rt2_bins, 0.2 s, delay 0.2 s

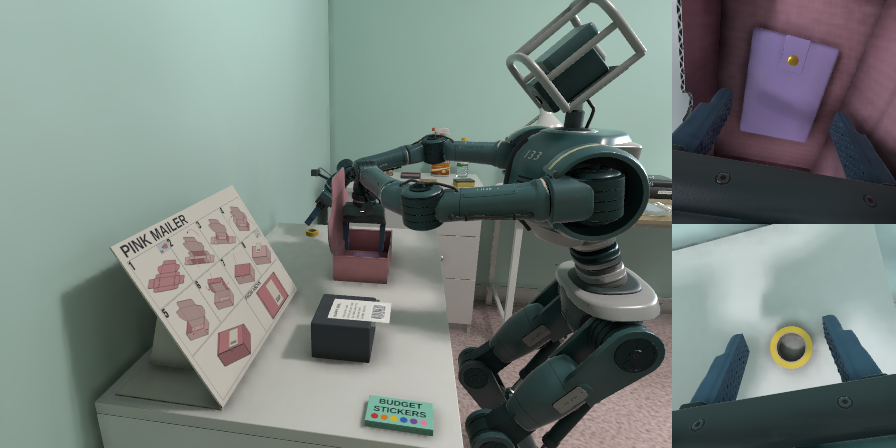R 716 -287 59, 60 2 -80, 1 -100 -1, 66. L 506 -49 59, 0 0 -100, 100 0 0, 86. Base. Camera 379 1068 483, 17 -94 -30, -98 -18 -1

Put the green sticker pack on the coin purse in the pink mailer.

0 128 128 128 128 128 128 102 125 155 137 128 128 128 75 128 128 128
